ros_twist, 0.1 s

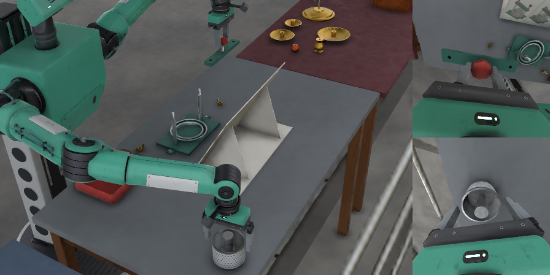R 794 -280 75, 0 0 -100, -100 0 0, 110. L 454 484 256, 0 -1 -100, -13 -99 1, 47. Camera 1230 -1259 1212, -36 72 -59, 91 41 -5

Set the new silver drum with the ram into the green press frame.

right_twist: {linear: {x: 0.003, y: 0.004, z: -0.046}, angular: {x: 0.00, y: 0.00, z: 0.00}}
right_gripper: {position: 0.110}
left_twist: {linear: {x: 0.000, y: 0.000, z: 0.000}, angular: {x: 0.00, y: 0.00, z: 0.00}}
left_gripper: {position: 0.037}
